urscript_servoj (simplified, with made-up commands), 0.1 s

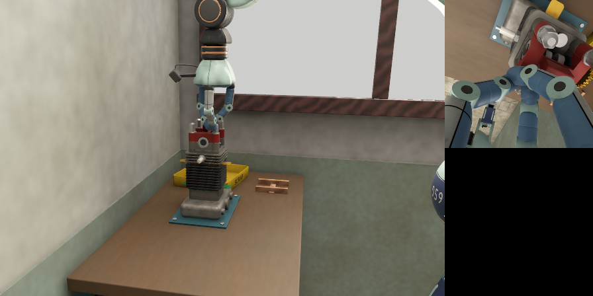R joints 13 38 80 1 56 91, 562 -135 232, -1 0 -100, -27 -96 1, 8, tips 0 -8 146, 9 -10 144, 12 6 137. Torso joints 299. Base. Camera 520 792 411, 2 -97 -25, -100 -3 1
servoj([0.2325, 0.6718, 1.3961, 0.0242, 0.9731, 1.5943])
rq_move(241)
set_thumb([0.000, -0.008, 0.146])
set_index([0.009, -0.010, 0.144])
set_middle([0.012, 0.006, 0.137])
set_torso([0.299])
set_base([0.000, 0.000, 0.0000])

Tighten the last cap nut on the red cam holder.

servoj([0.2369, 0.6705, 1.3978, 0.0220, 0.9729, 1.5866])
rq_move(255)
set_thumb([0.000, -0.012, 0.145])
set_index([0.007, 0.001, 0.144])
set_middle([-0.006, 0.006, 0.145])
set_base([0.000, 0.000, -0.0001])
